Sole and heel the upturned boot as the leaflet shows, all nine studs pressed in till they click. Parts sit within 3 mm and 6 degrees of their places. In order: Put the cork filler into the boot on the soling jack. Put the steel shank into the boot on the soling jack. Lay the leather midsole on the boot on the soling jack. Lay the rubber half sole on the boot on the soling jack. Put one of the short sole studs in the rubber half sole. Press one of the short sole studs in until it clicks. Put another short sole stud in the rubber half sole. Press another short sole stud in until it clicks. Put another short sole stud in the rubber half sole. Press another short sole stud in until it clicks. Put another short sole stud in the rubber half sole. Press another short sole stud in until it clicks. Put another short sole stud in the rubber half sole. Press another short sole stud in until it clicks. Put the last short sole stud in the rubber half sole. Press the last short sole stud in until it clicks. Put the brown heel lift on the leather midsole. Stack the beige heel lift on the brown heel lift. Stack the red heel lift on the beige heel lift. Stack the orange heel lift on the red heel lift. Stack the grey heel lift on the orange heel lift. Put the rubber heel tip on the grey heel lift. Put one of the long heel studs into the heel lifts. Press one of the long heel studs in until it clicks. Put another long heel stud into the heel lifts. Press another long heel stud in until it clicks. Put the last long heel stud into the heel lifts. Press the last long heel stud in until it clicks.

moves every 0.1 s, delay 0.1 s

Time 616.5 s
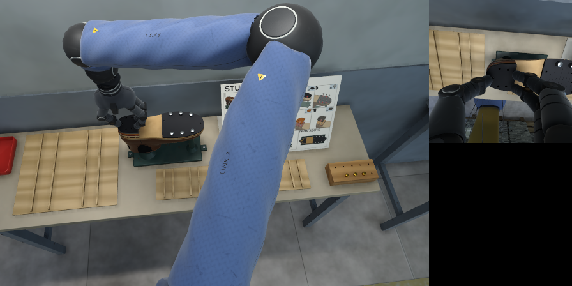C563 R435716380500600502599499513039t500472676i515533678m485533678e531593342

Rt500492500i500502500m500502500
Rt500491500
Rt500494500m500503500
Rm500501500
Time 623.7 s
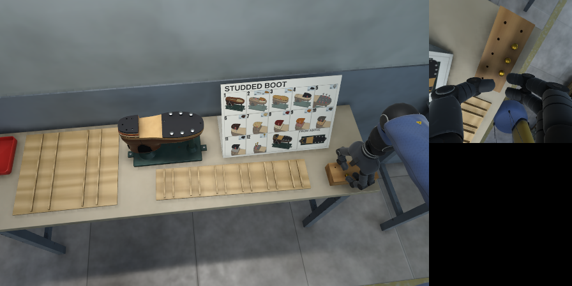C563 R625760357500600499546500411019t500478658i515520660m485520661e620631255

R500504499
hold
hold
hold
R498503498
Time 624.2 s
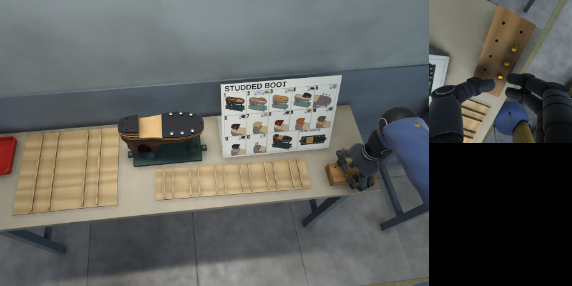C563 R626762357500600500546500411019t500478658i515520660m485520661e620632256

R497508499
R498510499
R498509499e497505509
hold
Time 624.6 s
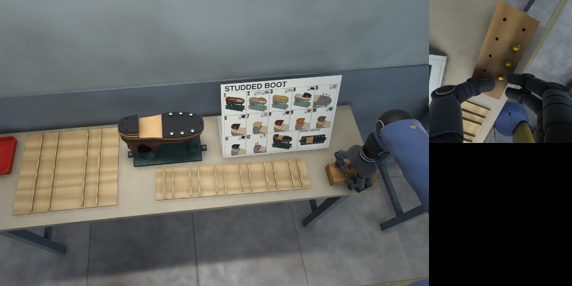C563 R625765357500600500546500411019t500478658i515520660m485520661e619632257

R499500499
Ri500501500
hold
Rt500504500i500496500m500496500
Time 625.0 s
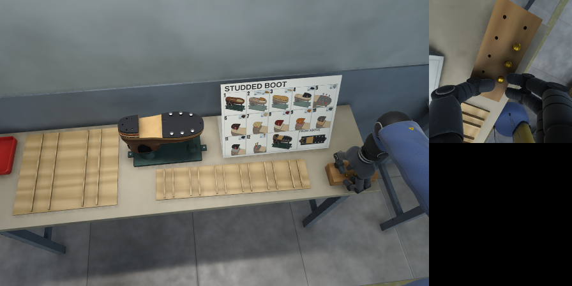C563 R625767357500600500546500411019t500478659i515520660m485520660e619633257

Rt500505500i500495500m500495500
Rm500495500
Rt500504500i500495500m500495500
Rt500503500i500495500m500495500
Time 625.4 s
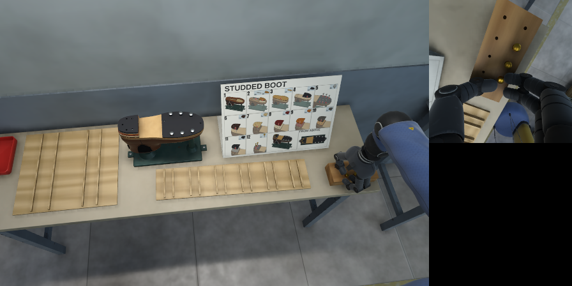C563 R625767357500600500546500411010t500483658i515515660m485515660e619633257

Rt500503500i500495500m500495500
Rt500499500i500499500m500495500
Rm500495500
Rt500501499i500498499m500500499
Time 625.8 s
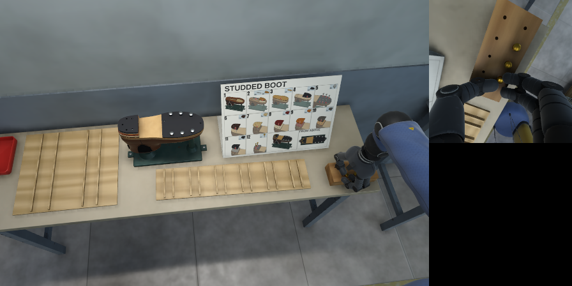C563 R625767357500600500546500411005t500484659i515513660m485510660e619633257

Rt500503498i500497499m500500499
hold
R499496499t500503499
R499493499i500496499
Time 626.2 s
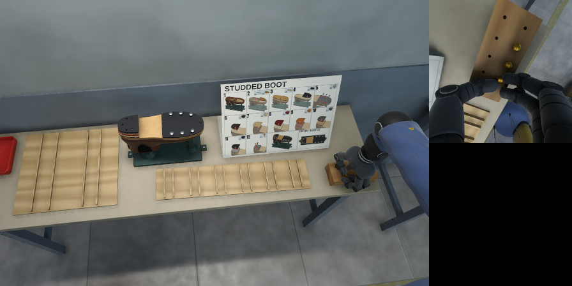C563 R625767357500600500546500411004t500485658i515513660m485509659e619633257

R499487499m500499500e499503501
R499482498t500503499e500504498
R499478498e502501497
R499478499
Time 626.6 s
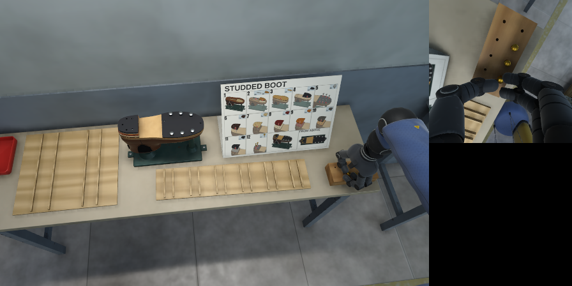C563 R625761357500600501546500411003t500485659i515513661m485508659e620634254

R499482500
R499487499
hold
hold
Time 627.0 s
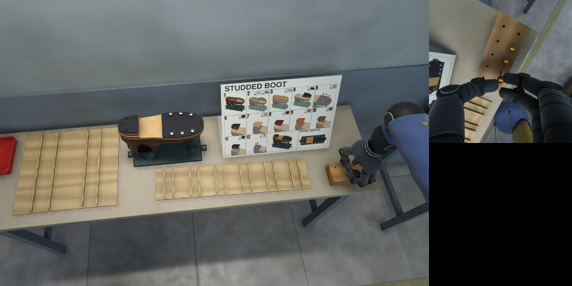C563 R625755357500600501546500411003t500485659i515513661m485508659e621633253

R499498499
Ri500495498
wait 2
R494496500
R487494501
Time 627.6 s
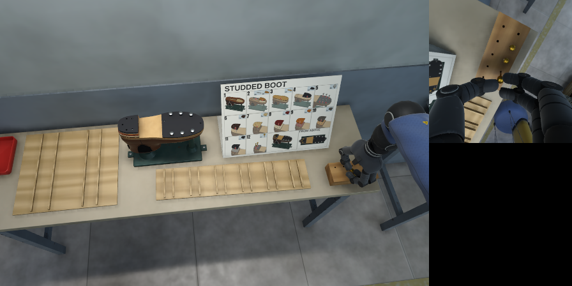C563 R625755357500600500546500411003t500485659i515513661m485508659e621633253

R475489503
R464486504
R453482505
R448481506
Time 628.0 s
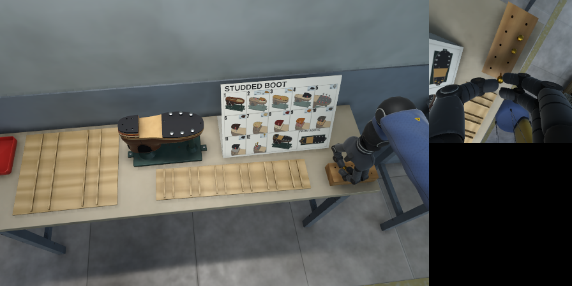C563 R613751359500600501546500411003t500485659i515513661m485508659e620633254

R446480507499500501500
R446480508e493490520
R445479508e493489522
R446479508e492490523
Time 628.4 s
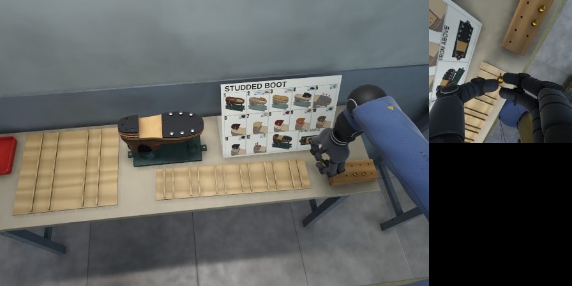C563 R593744361500600500546500411003t500485659i515513661m485508659e619630259

R445480507e492491523
R445480507e490491526
R446480507i500495497e488490528
R445479508e487488529
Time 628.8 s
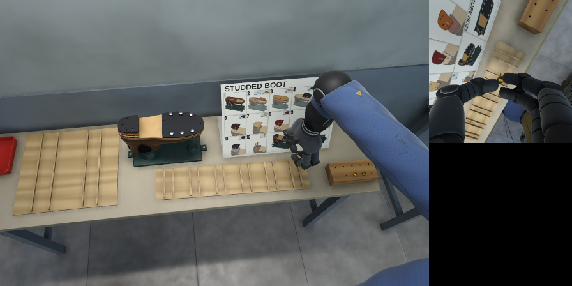C563 R568735365500600500546500411003t500485659i515513661m485508659e614625271

R446479507e485488530
R446479507e485486529
R445479507e481479532
R445479507e478475533
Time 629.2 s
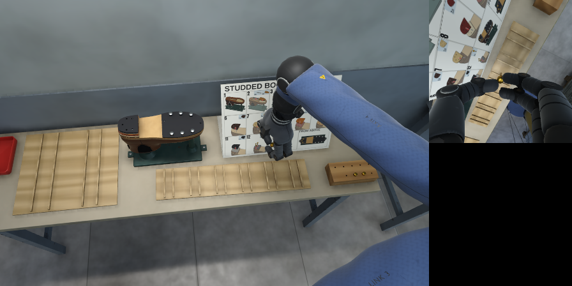C563 R548728368500600500546500411003t500485659i515513661m485508659e609620281

R445479507e476476533
R445480507500500501500e474475532
R445479507e472474532
R445480507e471479532
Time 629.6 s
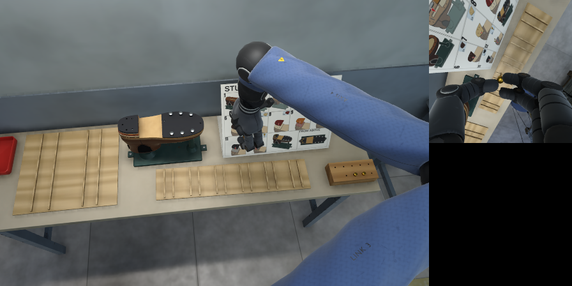C563 R525720371500600500546500411003t500485659i515513661m485508659e598609295

R445481507e471485531
R445482508e466479531
R445484507e462473530
R445485507e462477529
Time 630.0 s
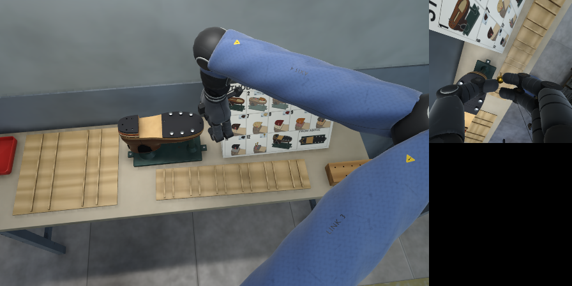C563 R502713374500600500546500411003t500485659i515513661m485508659e584599309

R444486507e463487529
R444487507e462491528
R443489507e460493528
R443491507e459494527
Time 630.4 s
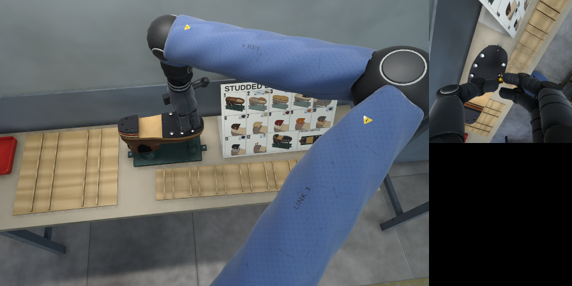C563 R479708377500600500546500411003t500485659i515513661m485508659e567590322

R443492508e458496526
R443493507e457497524
R443493507e455498523
R444495507e455498521
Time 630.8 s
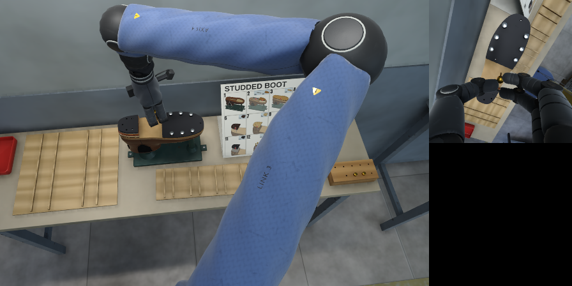C563 R455705381500600500546500411003t500485659i515513661m485508659e548587333

R450501506
R459507504
R477511502
R491511500
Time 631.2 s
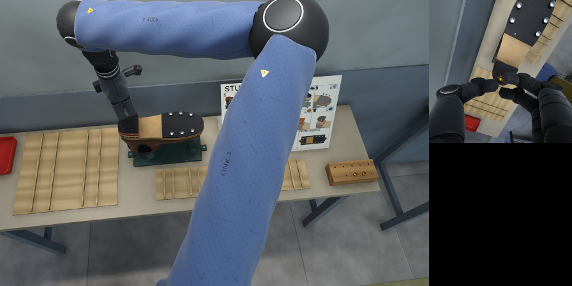C563 R434706384500600500546499411003t500485659i515513661m485508659e529587341

R499506499
hold
hold
Rt500503499i500494496
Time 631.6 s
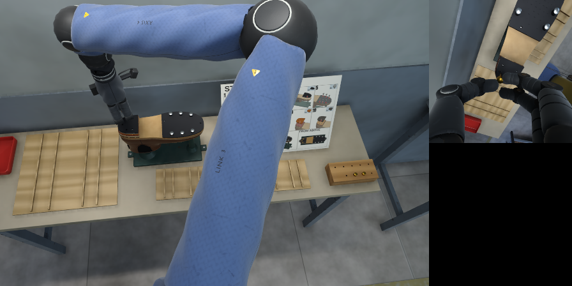C563 R432709384500600500546500411003t500485659i515513661m485508659e528589342

R499500499
R499502500
R499504501
R499505501
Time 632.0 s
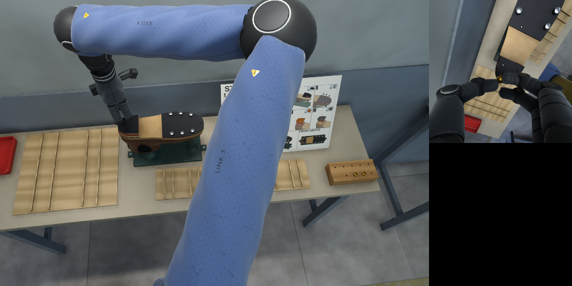C563 R432710384500600500546500411003t500485659i515512661m485508659e527590343

R499505500
R499505499
R499503499
R499501499
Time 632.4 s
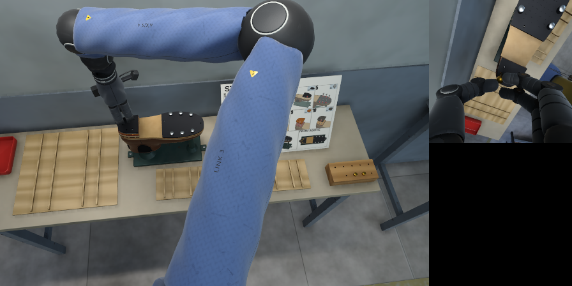C563 R432713385500600500546500411003t500485659i515512661m485508659e527592343

hold
R499499498
hold
hold
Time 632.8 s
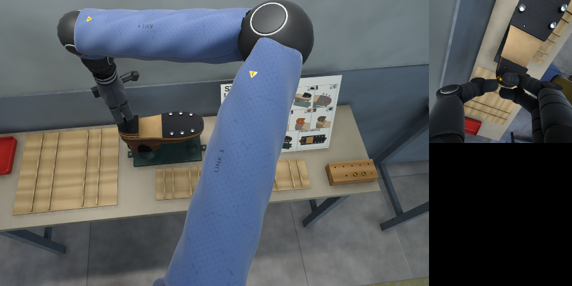C563 R432713385500600500546500411003t500485659i515512661m485508659e527592343

hold
R499503499
R499507498
R499512498
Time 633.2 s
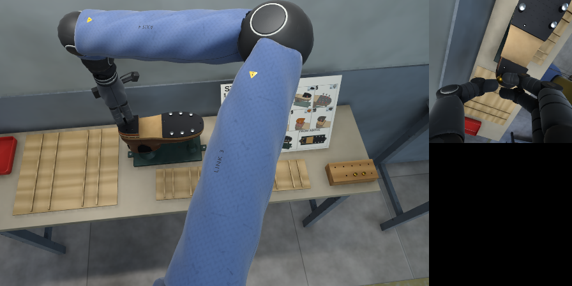C563 R432714385500600500546500411003t500485659i515512661m485508659e527592343

R499514498
R499513498
R499509498
R499504498
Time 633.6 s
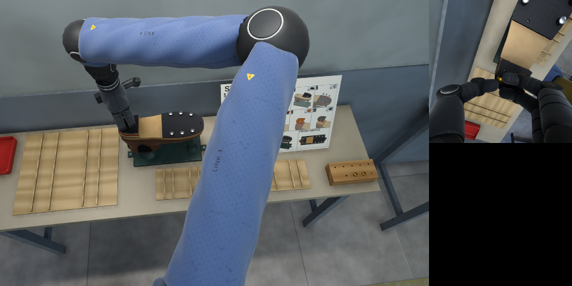C563 R432720385500600500546500411003t500485659i515512661m485508659e527596345

hold
hold
Rt500502499i500497499
R499499499t500501500i500499500
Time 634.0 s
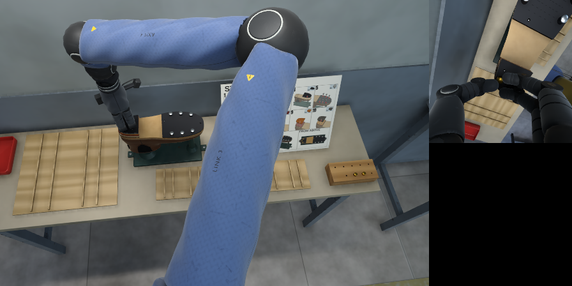C563 R432720384500600500546500411003t500485659i515512660m485508659e527597345

Rt500498500i500502500m500502500
Rt500497500i500503500m500503500
Rt500495500i500505500m500505500
Rt500496500m500506500
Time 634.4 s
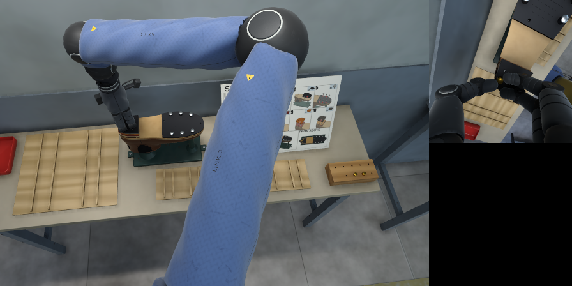C563 R432721384500600500546500411008t500482659i515515660m485511659e527597345

R499498498t500498500m500506501
Rm500505501
hold
Rt500501499
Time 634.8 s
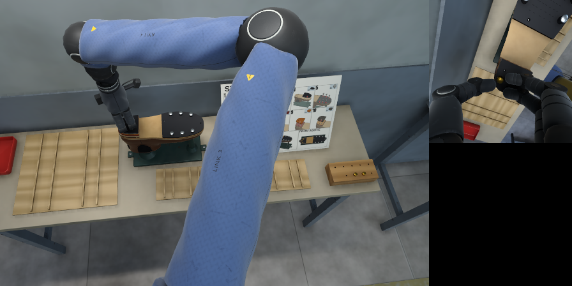C563 R432720384500600500546500411015t500480659i515518661m485516660e527597345

R499497499
R499494499e499496499
R498491500
R496490501
R494493503
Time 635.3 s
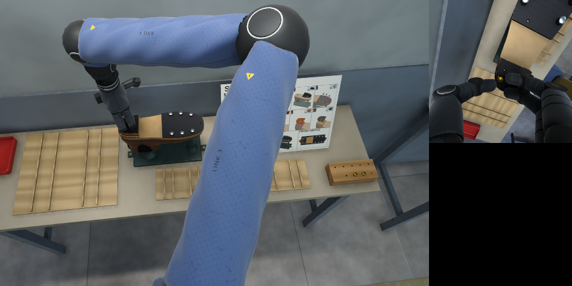C563 R432719385500600500546500411014t500481658i515518661m485517660e526595344

R491496506
R491500507
R493502505
R497505501
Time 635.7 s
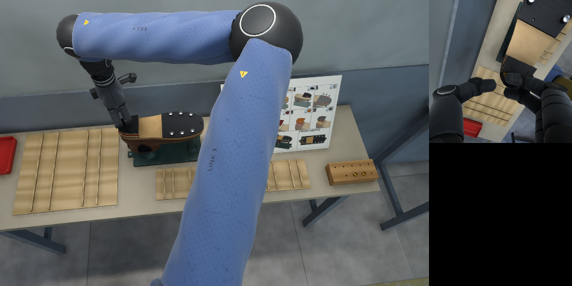C563 R429717387500600500546500411014t500481658i515518661m485517660e523594345

R499506499
R500508499
R499511499
R499512500
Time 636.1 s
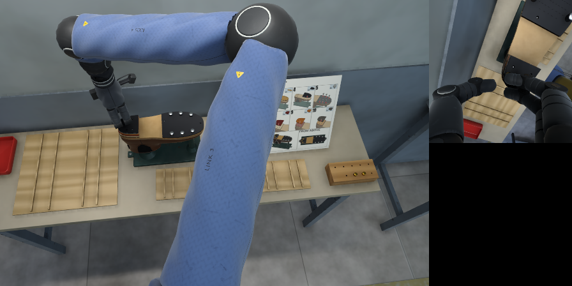C563 R429719387500600500546500411014t500481658i515516658m485517660e522596346

hold
Ri500502506
Ri500502507
R499509500i500502508
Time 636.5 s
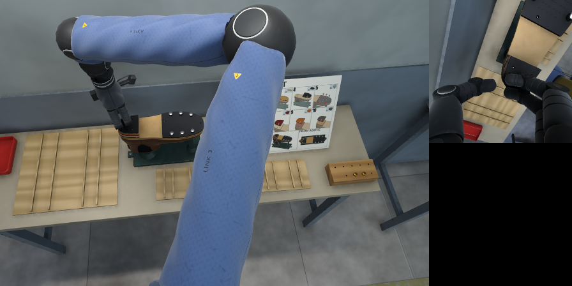C563 R429720387501600500545499411014t500481658i515517655m485517660e521596347

R499506500t500498500i500505509m500503500
R500501499i500506510
R508497497t500498500i500507510
R521493492i500508508
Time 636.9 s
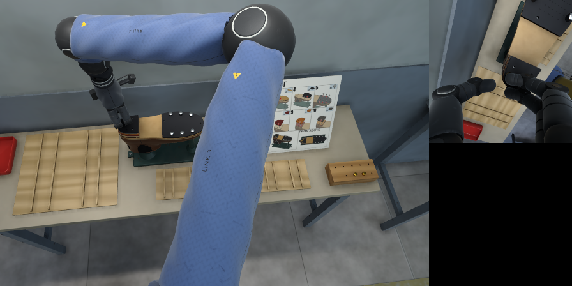C563 R429719388501600500545499411016t500480658i515517658m485519660e521596346

R535492487e538495486
R546495483e546497482
R551496481i500498496e549500480
R551498481i500496494e547503479
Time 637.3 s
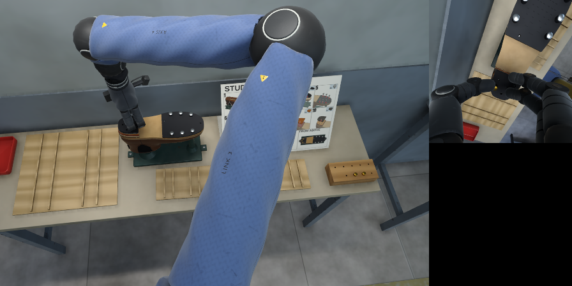C563 R442717384500600500546500411021t500479658i515525666m485520660e536594341

R551499483i500496495e546503477
R551501483e545504475
R552501484
R552500485
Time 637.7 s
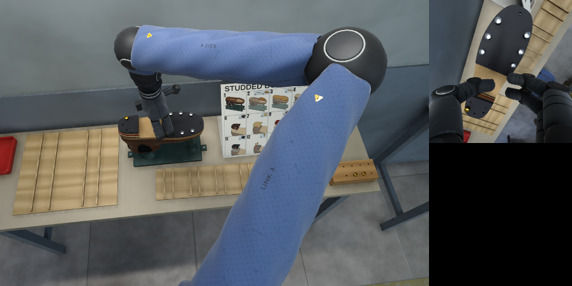C563 R464718377499600500546501411019t500479658i515520660m485520660e556594331

R552502485
R552504486e540509470
R552506488e538509469
R551506489e537512468
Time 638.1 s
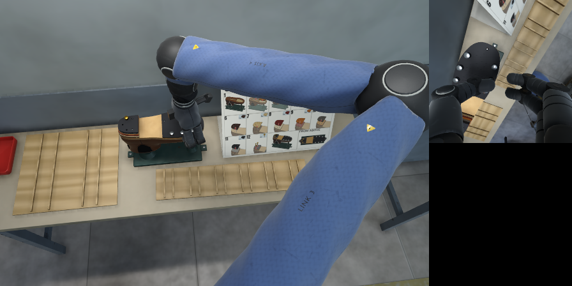C563 R487719371499600500546501411019t500479658i515520660m485520660e575597318

R553508489e536514467
R553509491e533514467
R552510492e530515468
R551512493e528518469
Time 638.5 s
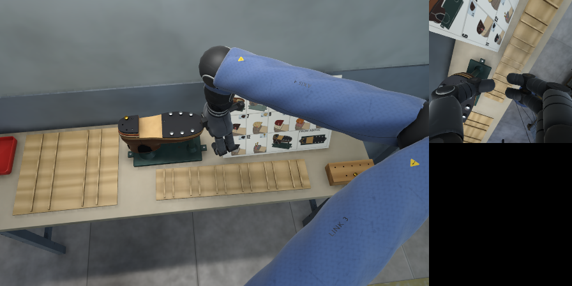C563 R510723368499600500546500411019t500479658i515520660m485520660e591602303

R551512494e526517469
R552513494e524517469
R552513494e522518470
R553513494e522517468
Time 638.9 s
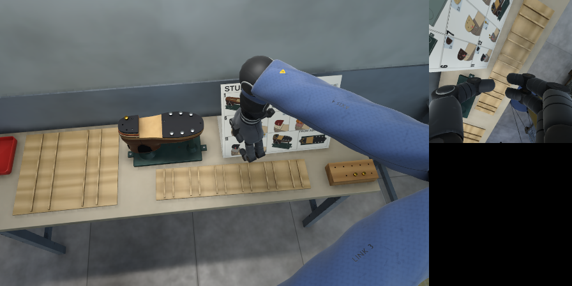C563 R535729365499600500546500411019t500479658i515520660m485520660e605611286

R552513494e519516470
R552512494e517515471
R551512494
R551513494
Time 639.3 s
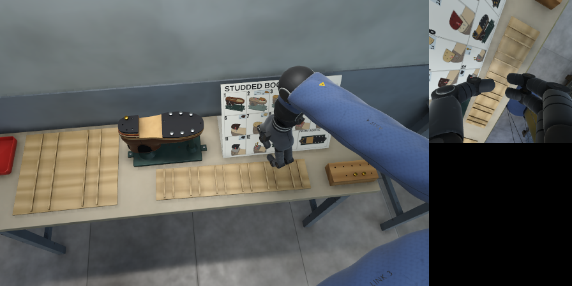C563 R555734364499600500546500411019t500479658i515520660m485520660e611616276

R552513494e513523475
R552512494
R553513493
R552512494
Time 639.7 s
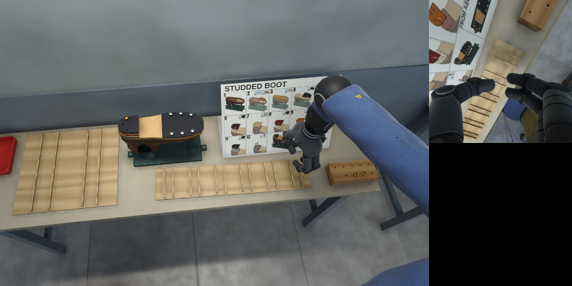C563 R577740362499600500546500411019t500479658i515520660m485520660e616624265

R552512494
R551512495501500498500
R552513494
R551512494
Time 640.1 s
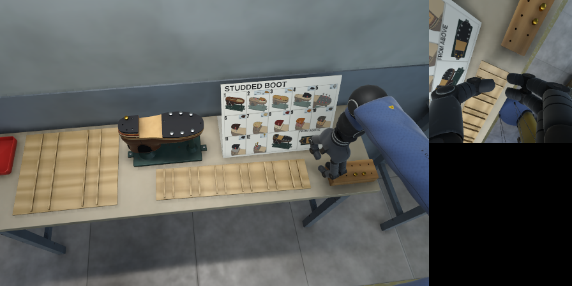C563 R599747360499600500546500411019t500479658i515520660m485520660e619629258

R552512494
R552513494
R546515495
R536518496
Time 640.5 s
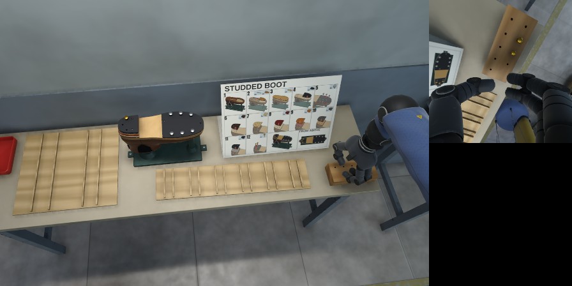C563 R622753358499600500546500411019t500479658i515520660m485520660e620631254

R524517498
R511514498
R502508498
hold
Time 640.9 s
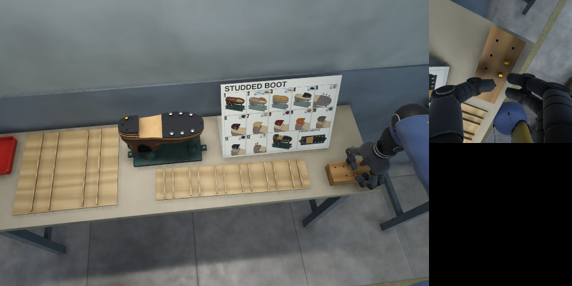C563 R633761358499600500546500411019t500479658i515520660m485520660e619632257

R498499499
hold
hold
R498503499
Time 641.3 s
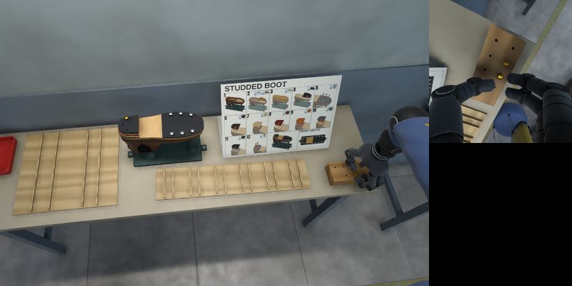C563 R633762358500600500546500411019t500479658i515520660m485520660e620633257

R498508500
R498511500e496505511
R499510499e498506509
R499505498e498505507
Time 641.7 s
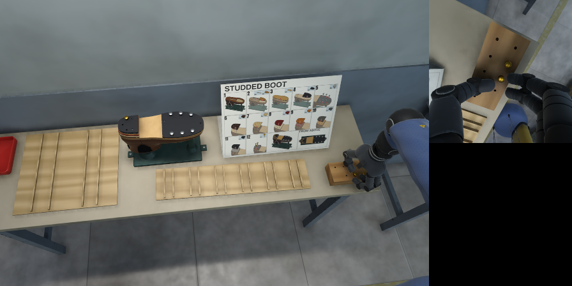C563 R633766358500600500546500411019t500479658i515520660m485520660e619633258

R499500499500500500500
hold
hold
Rt500503500i500496500m500496500
Rt500504500i500495500
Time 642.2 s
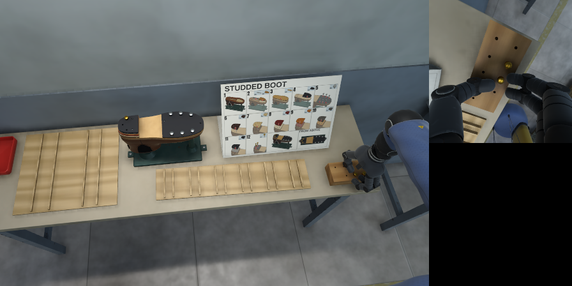C563 R633767358500600500546500411019t500479658i515520660m485520660e619634259

Rm500495500
Rt500503500i500496500m500496500
Rt500503501i500496501m500496501
Ri500496501m500496501
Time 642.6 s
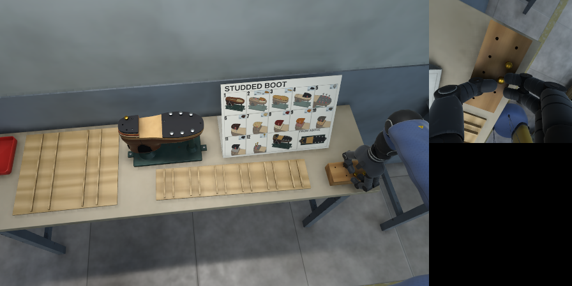C563 R633767358500600500546500411011t500482658i515515659m485515660e619634259

Rt500503500i500496500m500495500
Rt500499500i500499500m500495500
Rm500495500
Rt500501499i500499499m500500499
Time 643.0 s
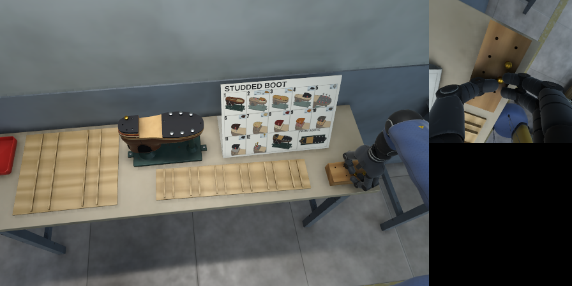C563 R633767358500600500546500411005t500484659i515513660m485510660e619634259

Rt500503499i500497499m500501499
hold
Rm500499500
R499496499m500499500
R499493499
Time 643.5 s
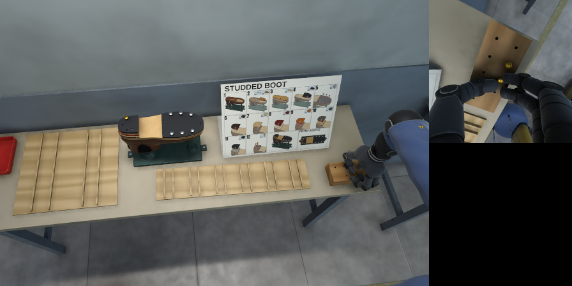C563 R633767358500600500546500411004t500485658i515513660m485509659e619634259

R499487499t500503499i500496499
R499482499
R498478499
R498477499
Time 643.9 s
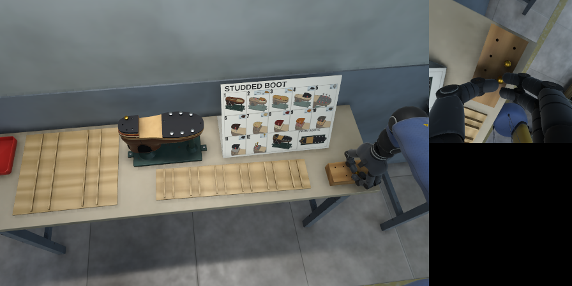C563 R633762358500600500546500411003t500485659i515513661m485509659e619634257

R499481499
R499487499
hold
R499497499
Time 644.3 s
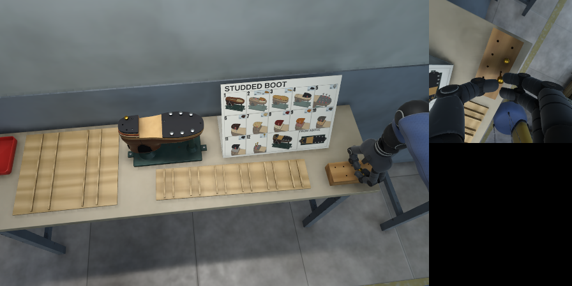C563 R633756358500600500546500411003t500485659i515513661m485509659e620633255

hold
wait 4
R499497499
Ri500495498m500499500
hold
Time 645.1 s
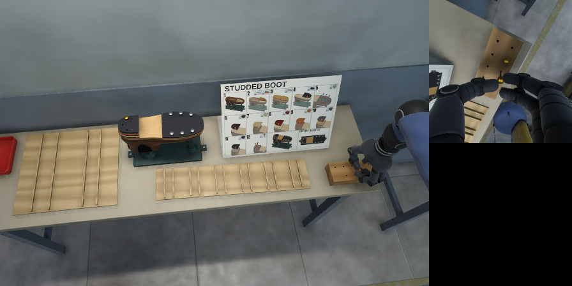C563 R633756358500600500546500411003t500485659i515513661m485509659e620633255

hold
R494497499
R487495499
R475491500
